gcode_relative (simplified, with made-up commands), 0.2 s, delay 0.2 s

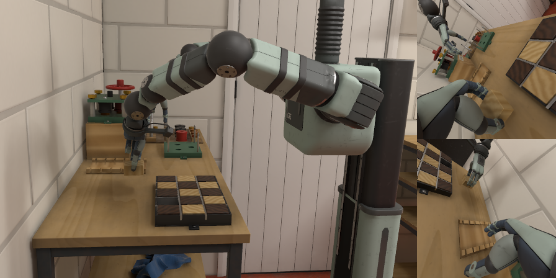R 503 -343 151, 1 -1 -100, 77 64 0, 70, tips 12 -2 105, 20 81 105, 6 80 106, -9 33 55. L 558 -43 86, 16 -1 -99, -2 100 -1, 47, tips 12 -9 104, 20 -69 105, 6 -69 105, -9 -34 49. Base. Camera 489 1058 404, -12 -97 -22, -99 11 3

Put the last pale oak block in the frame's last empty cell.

T1 G91 G1 X-0.1 Y-0.4 Z-0.1 A0.0 B0.0 C0.0 S69.7
T2 G91 G1 X-26.8 Y38.1 Z-0.4 A-0.3 B1.9 C-0.4 S32.6
